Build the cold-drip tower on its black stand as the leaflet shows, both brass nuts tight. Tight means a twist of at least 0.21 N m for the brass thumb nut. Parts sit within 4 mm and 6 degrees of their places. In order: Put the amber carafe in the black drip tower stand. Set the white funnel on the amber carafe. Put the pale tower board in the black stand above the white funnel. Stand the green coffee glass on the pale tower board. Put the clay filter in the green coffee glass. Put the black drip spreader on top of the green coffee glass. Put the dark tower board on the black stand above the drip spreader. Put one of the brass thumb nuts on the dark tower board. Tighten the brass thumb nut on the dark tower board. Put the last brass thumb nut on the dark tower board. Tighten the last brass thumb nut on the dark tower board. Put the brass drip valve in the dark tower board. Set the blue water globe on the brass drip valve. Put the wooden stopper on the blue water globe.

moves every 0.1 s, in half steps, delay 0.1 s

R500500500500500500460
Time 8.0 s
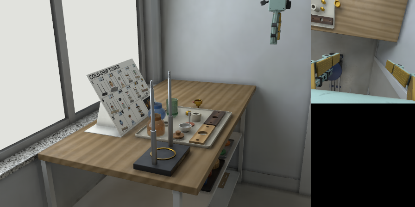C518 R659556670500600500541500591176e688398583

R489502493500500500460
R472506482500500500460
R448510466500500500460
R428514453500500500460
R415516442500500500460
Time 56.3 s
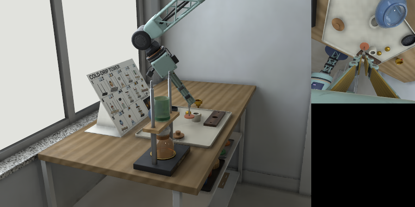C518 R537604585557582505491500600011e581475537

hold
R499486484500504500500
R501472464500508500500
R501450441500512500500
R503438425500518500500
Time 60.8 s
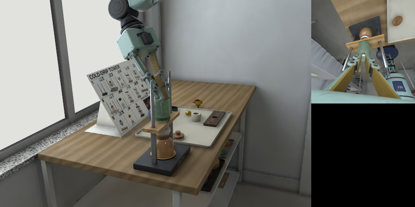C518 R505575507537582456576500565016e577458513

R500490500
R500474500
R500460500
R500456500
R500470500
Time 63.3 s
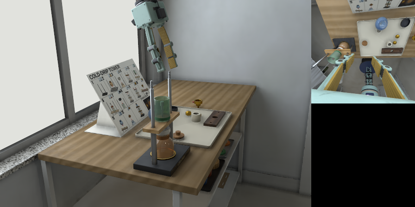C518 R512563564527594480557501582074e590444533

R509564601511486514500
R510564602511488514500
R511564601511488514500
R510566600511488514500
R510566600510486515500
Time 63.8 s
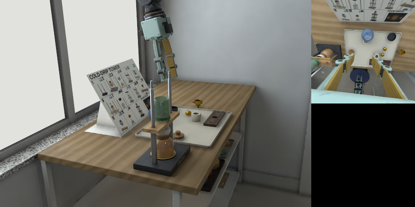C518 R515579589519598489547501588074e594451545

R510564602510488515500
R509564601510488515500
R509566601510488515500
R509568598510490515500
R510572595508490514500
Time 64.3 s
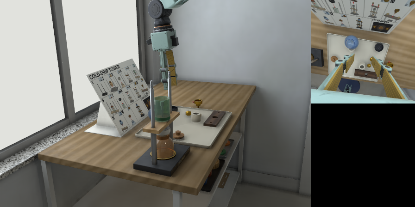C518 R518595615509599495537501593074e598461558

R510576592507490512500
R508584585507492512500
R507584571507494512500
R504574547506494510500
R501558525
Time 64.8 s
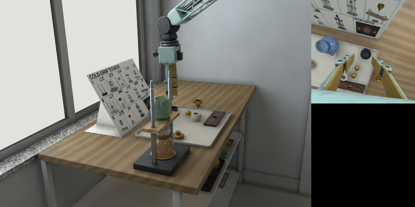C518 R520615634502600498530501595074e601477570

R499534510
hold
hold
hold
R500520500
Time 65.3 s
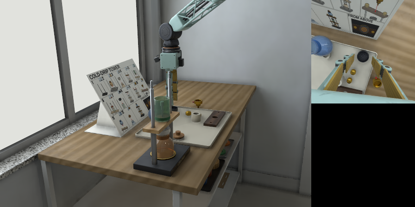C518 R520619636500600500530500595074e601479570

R500536500
R500546500
R498536501
R500522500
hold
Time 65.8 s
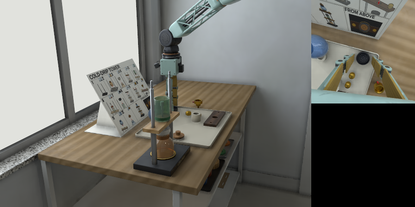C518 R520627636501600500530500595074e600485571

hold
hold
R500500500500500500477
hold
hold
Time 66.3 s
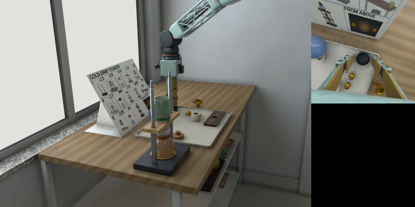C518 R520627636500600500530500595061e600485571

hold
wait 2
R500498500
R500482500500500500490
R500462500
R500450500
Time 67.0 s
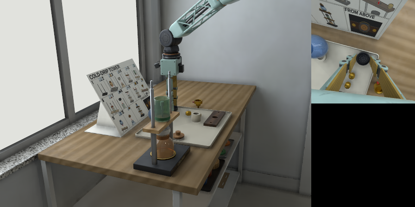C518 R520624636500600500530500595057e601482571

R500454500
R500472500
hold
hold
hold
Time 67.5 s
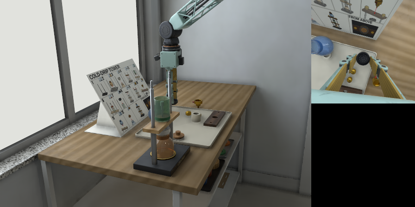C518 R520617636500600500530500595057e601478570

R497484488500498500500
R494468471500496500500
R488452444500494500500
R484448425500492500500
R481448408499488498500
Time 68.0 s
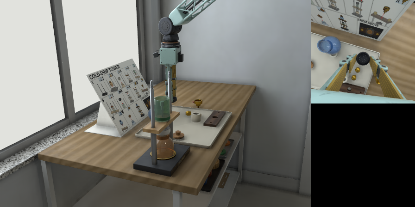C518 R518609626499600501526500597057e600465564

R477448403499486498500
R476452402498486497500
R478452401496486498500
R477454399496486498500
R478454401496484498500
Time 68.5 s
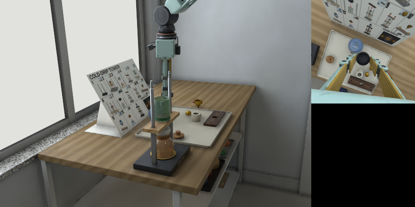C518 R512597600499600501513499599057e597447548

R477454399498484497500
R477454399498484497500
R477454399496482498500
R478454401496482498500
R478454401497482499500
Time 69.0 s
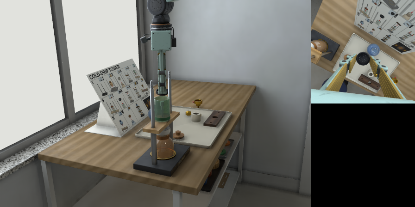C518 R506585574499600501498499600057e595434532

R477454399497484499500
R477456399497484499500
R477456399498484497500
R480456399499484498500
R482454398497484499500
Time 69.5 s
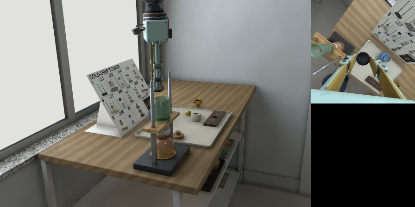C518 R501575551500600501485499599057e594426518

R486458398497484499500
R489462396497484499500
R500466394499486498500
R510472395499488498500
R527486403497490499500
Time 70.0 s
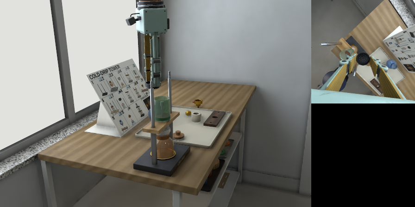C518 R499564521499600502471498596057e596415498

R537504416496490498500
R533518439496492498500
R522526463
R509520485
R503508498
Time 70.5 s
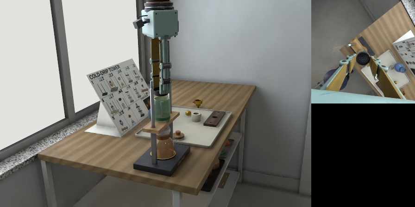C518 R505567507500600501466499594057e598411491

hold
hold
R500510500
R500516500
R499522498
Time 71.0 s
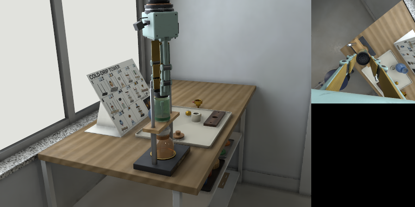C518 R505569507500600500466500594057e597412491

R500518500
R500512500
hold
hold
hold
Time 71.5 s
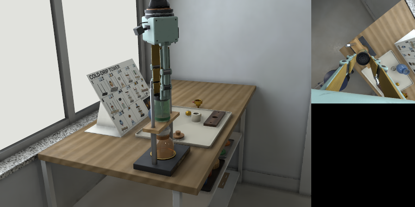C518 R505571507500600500466500594057e596413491

R500502500500500500514
R500502500500500500513
hold
hold
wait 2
R500478500500498500500
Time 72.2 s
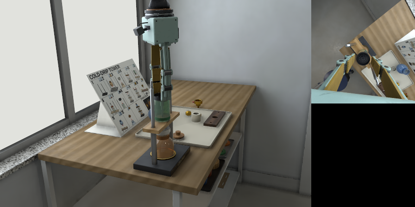C518 R505572507500600500466500594070e596413491

R503456498
R518436491500496500500
R535438485500492500500
R558452476500490500500
R577474473499488498500
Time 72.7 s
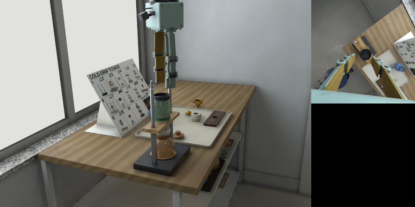C518 R510560504499600500461499592070e602405490

R582500489499488498500
R579518514500488496500
R573534549500486496500
R564544573498484497500
R556548590498482497500
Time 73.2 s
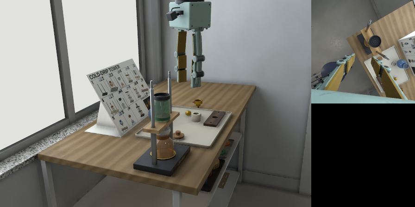C518 R532564510499600500450499586070e613394493

R550550596501482497500
R544550597501482497500
R540548598502482499500
R538550599502480499500
R540550598502480499500
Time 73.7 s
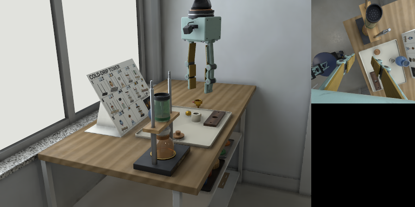C518 R543577535500600499435501576070e613400511

R538546599503480501500
R538548599503480501500
R537548597504480500500
R538550599504482500500
R538550599503482501500
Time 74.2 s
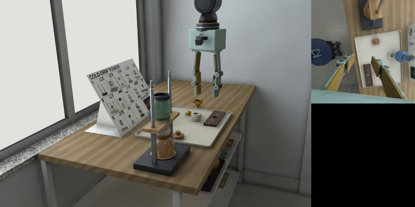C518 R553589560500600499423501563070e613408530

R538548599503482501500
R537550597503482501500
R536552595504484500500
R536556595504486500500
R535560591504486500500
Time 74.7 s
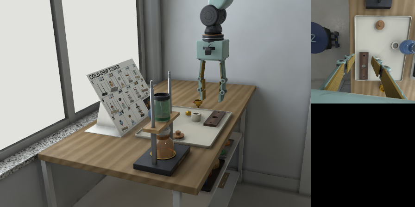C518 R562601583500600498414501551070e615417545

R533568583503486501500
R528574572503488501500
R518566548504492502500
R509552525506496501500
R503528508
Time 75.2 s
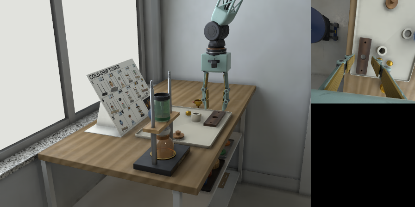C518 R569618601500600498409501542070e616432562

hold
R499500498
hold
R500504500500500500504
R500520500
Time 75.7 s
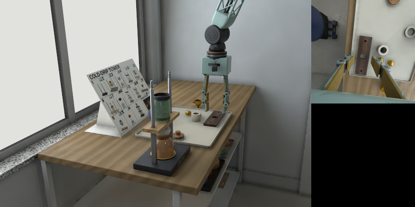C518 R569621601500600500409500542070e615434563

R500536500
R500544500
R500536500
R500522500
hold
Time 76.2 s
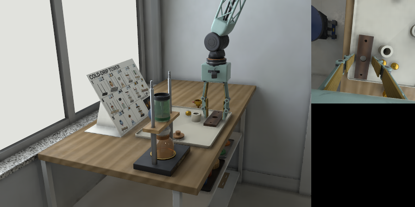C518 R569629601501600499409501542074e613441565

hold
hold
R500500500500498500477
hold
hold
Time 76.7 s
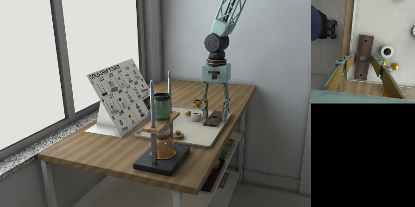C518 R569629601500600500409500541073e612441565

hold
hold
hold
R500498500
R500482500
R500462500501500502490
